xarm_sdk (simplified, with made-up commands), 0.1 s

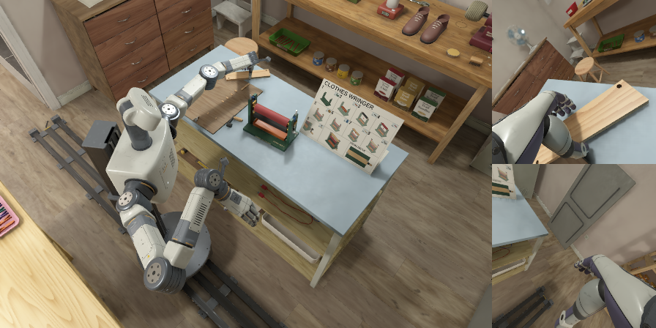R 462 -193 1151, 0 0 -100, 99 -17 0, 96, tips 15 -12 123, 21 106 124, 4 106 125, -13 107 122, -28 104 102. L 338 907 873, -7 4 -100, 32 -94 -6, 69, tips 15 -5 125, 21 -89 126, 4 -88 125, -12 -89 122, -28 -89 109. Base. Camera 567 -786 2293, -8 58 -81, 99 14 0
right.set_servo_cartesian([461.7, -192.6, 1151.2, -179.9, -0.1, 80.1])
right.set_gripper_position(850)
right.move_thumb(15.0, -12.0, 123.1)
right.move_index(21.1, 105.6, 124.2)
right.move_middle(4.0, 106.3, 125.3)
right.move_ring(-12.5, 106.7, 121.6)
right.move_little(-28.1, 104.4, 102.2)
left.set_servo_cartesian([338.0, 906.6, 872.7, -176.6, 3.2, 19.1])
left.set_gripper_position(609)
left.move_thumb(15.1, -4.8, 124.7)
left.move_index(20.8, -89.1, 125.8)
left.move_middle(3.9, -88.1, 125.3)
left.move_ring(-12.3, -89.1, 121.9)
left.move_little(-27.7, -88.8, 108.8)
base.move(0.0, 0.0, 0.0)

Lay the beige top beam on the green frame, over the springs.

right.set_servo_cartesian([461.8, -192.6, 1151.4, -179.9, -0.1, 80.1])
left.set_servo_cartesian([338.0, 906.6, 862.7, -176.6, 3.2, 19.1])
left.set_gripper_position(560)
left.move_thumb(15.1, -7.8, 124.7)
left.move_index(20.9, -86.1, 125.9)
left.move_middle(3.9, -83.1, 125.3)
left.move_ring(-12.3, -85.1, 121.9)
left.move_little(-27.7, -82.8, 108.8)
base.move(0.1, 0.0, 0.0)
